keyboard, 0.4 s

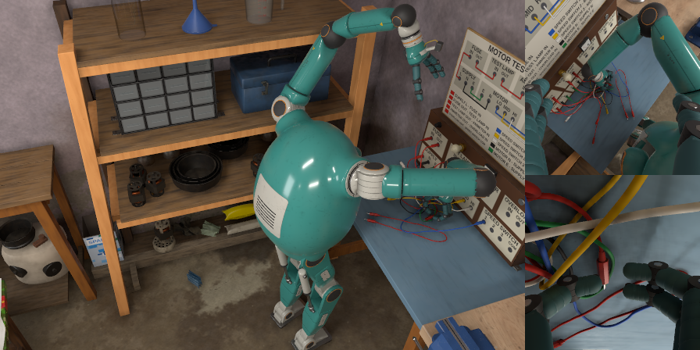R 680 1327 1264, -17 97 -19, 57 -6 -82, 19, tips 0 -19 129, 12 18 131, -12 17 131. L 531 737 1279, 47 85 -24, -60 11 -79, 126, tips 0 75 145, 12 -74 147, -12 -74 147. Base. Camera 1350, 0 66 75, 100 0 0

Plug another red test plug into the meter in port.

R> a1 f2 w9
